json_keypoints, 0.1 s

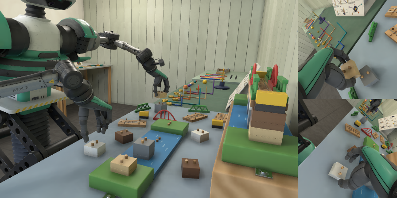R 369 -89 67, 1 0 -100, -1 100 0, 59, tips 15 10 124, 24 84 126, 6 84 125, -10 40 66, -21 39 60. L 382 457 95, 0 1 -100, -42 -91 -1, 45, tips 15 -16 124, 24 -76 126, 7 -77 126, -10 -41 57, -21 -41 53. Base. Camera 770 -601 331, -38 89 -23, 92 40 2
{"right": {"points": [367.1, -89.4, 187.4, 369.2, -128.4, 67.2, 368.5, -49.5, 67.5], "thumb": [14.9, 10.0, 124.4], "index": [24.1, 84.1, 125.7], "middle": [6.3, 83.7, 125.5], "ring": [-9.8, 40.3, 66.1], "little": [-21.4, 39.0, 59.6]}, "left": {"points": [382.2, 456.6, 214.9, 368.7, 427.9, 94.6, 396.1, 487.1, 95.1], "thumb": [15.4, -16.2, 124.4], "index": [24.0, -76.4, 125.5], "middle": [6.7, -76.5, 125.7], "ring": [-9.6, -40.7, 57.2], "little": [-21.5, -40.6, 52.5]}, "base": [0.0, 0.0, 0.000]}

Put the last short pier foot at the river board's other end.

{"right": {"points": [368.1, -89.3, 187.3, 369.7, -128.2, 67.2, 369.0, -49.5, 67.5], "index": [24.1, 84.5, 125.7], "middle": [6.3, 83.8, 125.5], "ring": [-9.8, 40.4, 66.3], "little": [-21.1, 39.0, 59.4]}, "left": {"points": [403.1, 417.9, 216.2, 389.3, 397.6, 96.0, 417.5, 439.8, 96.4], "thumb": [16.2, -29.9, 122.4], "index": [22.7, -69.1, 124.6], "middle": [6.5, -69.3, 124.2], "ring": [-9.7, -41.2, 56.6], "little": [-21.4, -41.4, 50.9]}, "base": [0.1, 0.1, 0.000]}
